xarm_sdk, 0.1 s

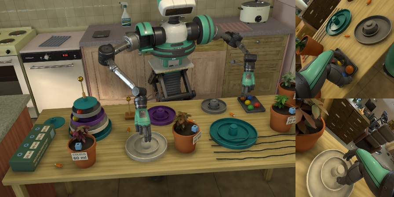R 593 -358 83, 1 0 -100, 99 -15 1, 67, tips 15 6 125, 24 88 126, 6 88 125, -10 40 66, -21 39 59. L 363 354 66, -18 9 -98, -85 49 20, 54, tips 15 -12 124, 24 -81 126, 6 -82 125, -10 -40 66, -21 -39 60. Base. Camera 1609 -597 918, -83 21 -51, 27 96 -5
right.set_servo_cartesian([592.9, -357.9, 83.4, 179.6, 0.2, 81.2])
right.set_gripper_position(589)
right.move_thumb(15.2, 6.2, 124.5)
right.move_index(23.9, 87.7, 125.6)
right.move_middle(6.0, 87.8, 125.3)
right.move_ring(-9.9, 39.9, 66.3)
right.move_little(-21.0, 39.3, 59.2)
left.set_servo_cartesian([362.6, 353.6, 65.8, 168.7, -0.7, -119.6])
left.set_gripper_position(482)
left.move_thumb(15.1, -12.1, 124.4)
left.move_index(23.8, -81.4, 125.6)
left.move_middle(5.8, -81.6, 125.3)
left.move_ring(-9.9, -40.2, 66.0)
left.move_little(-21.0, -39.3, 60.0)
base.move(0.0, 0.0, 0.0)

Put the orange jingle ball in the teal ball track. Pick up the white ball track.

right.set_servo_cartesian([590.2, -360.6, 54.0, 179.7, 0.3, 81.2])
right.set_gripper_position(513)
right.move_thumb(15.2, 10.1, 124.5)
right.move_index(23.9, 83.8, 125.6)
right.move_middle(6.0, 83.0, 125.3)
right.move_ring(-10.7, 40.0, 66.0)
right.move_little(-21.5, 39.3, 59.9)
left.set_servo_cartesian([364.1, 358.8, 42.0, 167.8, -0.5, -119.6])
left.set_gripper_position(385)
left.move_thumb(15.1, -17.9, 124.4)
left.move_index(23.8, -76.6, 125.6)
left.move_middle(5.8, -76.7, 125.3)
left.move_ring(-10.2, -40.2, 66.2)
left.move_little(-20.6, -39.3, 60.0)
base.move(0.1, 0.1, 0.0)
